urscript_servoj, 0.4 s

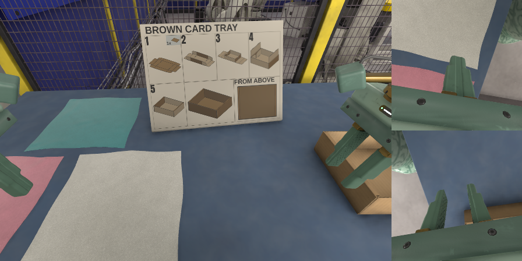R joints 152 65 -110 127 -93 103 -63, 436 -242 145, 1 18 -98, 100 1 1, 31. L joints 151 66 -108 129 -94 104 -61, 432 242 144, 1 -18 -98, -100 -1 -1, 0. Torso joints 124. Base. Head -3 40. Camera 259 -3 382, 77 -4 -64, -5 -100 0
servoj([2.6529, 1.1432, -1.9112, 2.2235, -1.6287, 1.8062, -1.0991]) # right
rq_move(183) # right
servoj([2.6352, 1.1496, -1.8862, 2.2428, -1.6383, 1.8126, -1.0659]) # left
rq_move(255) # left
set_torso([0.124])
set_base([0.000, 0.000, 0.0000])
set_head([-0.0515, 0.6967])

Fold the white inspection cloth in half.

servoj([2.6531, 1.1450, -1.9117, 2.2235, -1.6291, 1.8064, -1.1006]) # right
servoj([2.6351, 1.1479, -1.8858, 2.2431, -1.6381, 1.8122, -1.0639]) # left
rq_move(248) # left
set_base([0.000, 0.084, 0.0016])
